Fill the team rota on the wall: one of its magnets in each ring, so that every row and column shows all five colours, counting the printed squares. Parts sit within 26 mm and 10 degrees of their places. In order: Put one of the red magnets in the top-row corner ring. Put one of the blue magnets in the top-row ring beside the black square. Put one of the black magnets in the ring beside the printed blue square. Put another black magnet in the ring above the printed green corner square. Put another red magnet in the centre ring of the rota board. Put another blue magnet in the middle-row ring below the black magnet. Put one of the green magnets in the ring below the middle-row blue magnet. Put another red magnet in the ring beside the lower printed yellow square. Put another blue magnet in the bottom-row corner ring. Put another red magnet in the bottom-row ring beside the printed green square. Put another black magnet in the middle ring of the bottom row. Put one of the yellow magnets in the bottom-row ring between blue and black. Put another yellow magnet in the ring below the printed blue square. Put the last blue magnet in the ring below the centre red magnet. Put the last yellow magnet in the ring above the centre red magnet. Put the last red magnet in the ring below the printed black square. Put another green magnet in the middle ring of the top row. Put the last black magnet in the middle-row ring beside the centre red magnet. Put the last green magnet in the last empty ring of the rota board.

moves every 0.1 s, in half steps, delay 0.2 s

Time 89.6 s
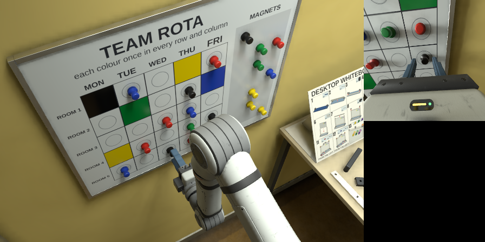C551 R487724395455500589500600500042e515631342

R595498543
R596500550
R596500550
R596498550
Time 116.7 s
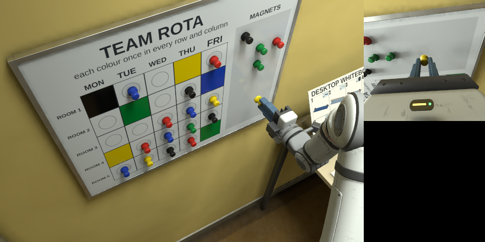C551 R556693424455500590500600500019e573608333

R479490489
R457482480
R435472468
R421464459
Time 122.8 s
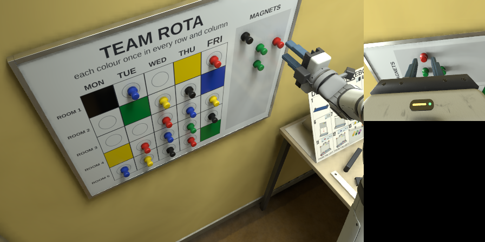C551 R569649435456500590500600500035e572594311

R483496526
R491498514500500500465
R497498503
R499500501
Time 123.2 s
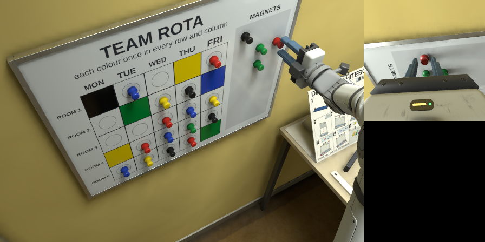C551 R566648440456501590500600499035e571595313

hold
hold
hold
hold
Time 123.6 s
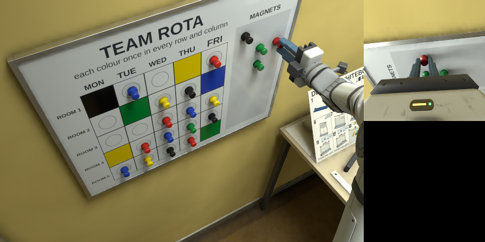C551 R565648440456501590500600499019e571595314

hold
R501498499
R506498489
R514498474
R516498455
R512500451
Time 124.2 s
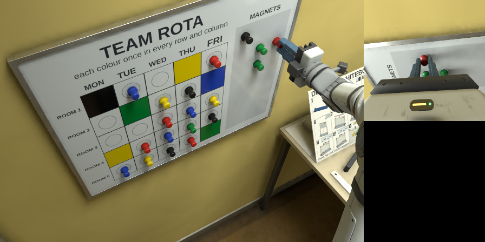C551 R567648437456500590500600500019e572594312

R505502468
hold
R500500500
hold
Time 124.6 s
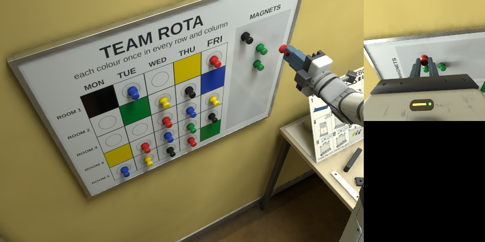C551 R568648430456500590500600500019e571592307

R497498497500500500509
R478502488
R454506477
R428508463
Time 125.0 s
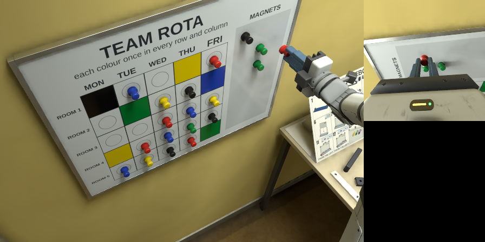C551 R568648430456500590500600499019e571591306

R412510456
R406512451500498500509
R404512450
R406512451
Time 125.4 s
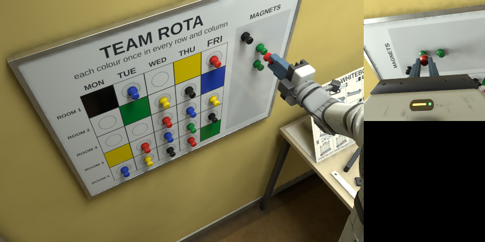C551 R551650422456500590500600499019e564588300

R406510451500500500500
R406510451
R406512451
R404512453
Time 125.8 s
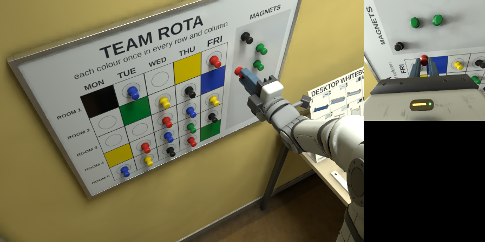C551 R530653411456500590500600499020e557586293

R404512453
R406510451
R406510451
R407510453
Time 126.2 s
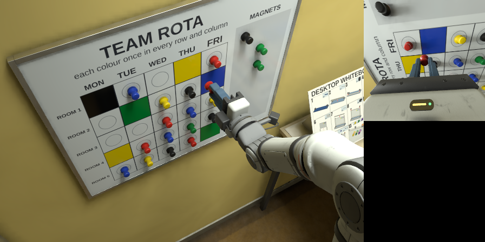C551 R507656400456501590500600499020e552586289

R407512453501500499500
R406512451
R406512451
R404512453
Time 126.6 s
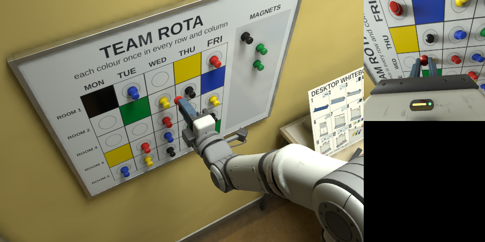C551 R486658389456500590500600500020e545586288

R405512454
R407512453
R410510459
R414508479
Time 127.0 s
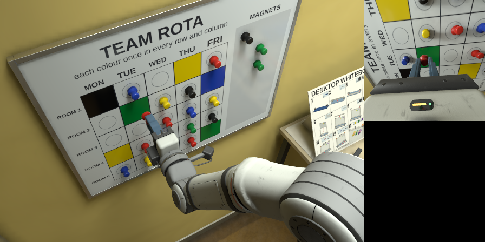C551 R467661380456500590500600500020e535588289

R422508501
R447506516
R475502520
R492498518
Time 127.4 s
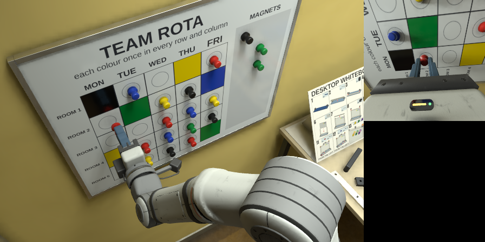C551 R449663377456500590500600500020e525592291

R497498511
hold
R499500501
hold
